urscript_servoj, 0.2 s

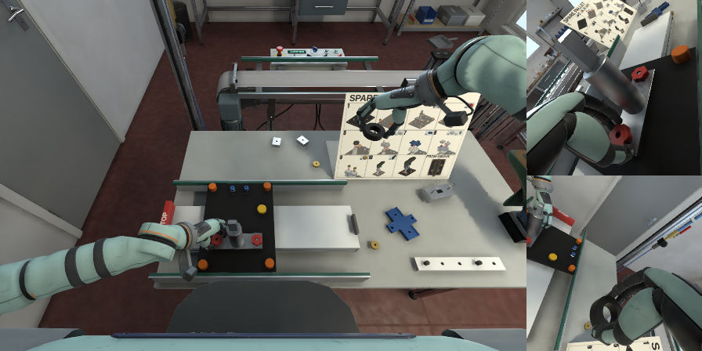R joints 47 72 -38 105 118 -74 -3, 459 -250 341, 0 0 -100, 50 87 0, 38, tips 13 13 104, 18 63 105, 3 64 105. L joints 16 53 -61 124 30 -55 54, 292 128 92, -1 -7 -100, -78 63 -3, 30, tips 14 -18 105, 20 -61 105, 5 -61 105. Torso joints 378. Base. Head 0 54. Camera 76 0 718, 57 0 -82, 0 -100 0
servoj([0.8192, 1.2648, -0.6675, 1.8380, 2.0667, -1.2929, -0.0507]) # right
rq_move(134) # right
set_thumb([0.013, 0.013, 0.104]) # right
set_index([0.018, 0.063, 0.105]) # right
set_middle([0.003, 0.064, 0.105]) # right
servoj([0.2818, 0.9295, -1.0704, 2.1648, 0.5246, -0.9546, 0.9440]) # left
rq_move(159) # left
set_thumb([0.014, -0.018, 0.105]) # left
set_index([0.020, -0.061, 0.105]) # left
set_middle([0.005, -0.061, 0.105]) # left
set_torso([0.378])
set_base([0.000, 0.000, 0.0000])
set_head([0.0010, 0.9481])

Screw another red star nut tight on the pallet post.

servoj([0.8181, 1.2658, -0.6669, 1.8386, 2.0671, -1.2925, -0.0515]) # right
rq_move(181) # right
set_thumb([0.014, 0.030, 0.101]) # right
set_index([0.017, 0.053, 0.103]) # right
set_middle([0.004, 0.058, 0.103]) # right
servoj([0.0696, 0.7085, -0.9068, 2.1993, 0.3539, -1.3712, 1.3565]) # left
rq_move(144) # left
set_thumb([0.013, -0.015, 0.105]) # left
set_index([0.020, -0.063, 0.105]) # left
set_middle([0.005, -0.063, 0.105]) # left
set_base([0.000, 0.000, -0.0001])
